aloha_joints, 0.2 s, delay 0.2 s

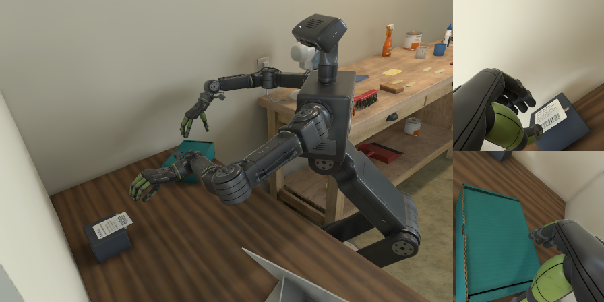R joints 83 27 -80 73 98 -52 -20, 596 -28 134, 4 13 -99, 48 87 13, 96, tips 15 -12 123, 21 106 124, 4 106 125, -12 106 122, -27 103 103. L joints 70 63 -89 105 -4 -92 103, 561 463 136, 45 54 -71, -46 -55 -70, 26, tips 15 -26 124, 21 -67 126, 4 -67 126, -13 -69 122, -28 -70 109. Torso joints 351. Base. Camera -109 1133 778, 38 -78 -49, -92 -38 -10
[1.225, 1.092, -1.546, 1.831, -0.072, -1.607, 1.805, 0.27, 0.015, -0.026, 0.124, 0.021, -0.067, 0.126, 0.004, -0.067, 0.126, -0.013, -0.069, 0.122, -0.028, -0.070, 0.109, 1.444, 0.473, -1.402, 1.277, 1.706, -0.905, -0.352, 1.00, 0.015, -0.012, 0.123, 0.021, 0.106, 0.124, 0.004, 0.106, 0.125, -0.012, 0.106, 0.122, -0.027, 0.103, 0.103, 0.351, 0.000, 0.000, 0.000]

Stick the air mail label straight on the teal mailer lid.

[1.151, 0.963, -1.611, 1.610, -0.173, -1.661, 1.944, 0.27, 0.015, -0.026, 0.125, 0.021, -0.068, 0.126, 0.004, -0.067, 0.126, -0.013, -0.069, 0.122, -0.028, -0.070, 0.109, 1.441, 0.472, -1.403, 1.275, 1.705, -0.902, -0.353, 1.00, 0.015, -0.012, 0.123, 0.021, 0.106, 0.124, 0.004, 0.106, 0.125, -0.012, 0.107, 0.122, -0.028, 0.105, 0.103, 0.353, 0.000, 0.000, 0.000]
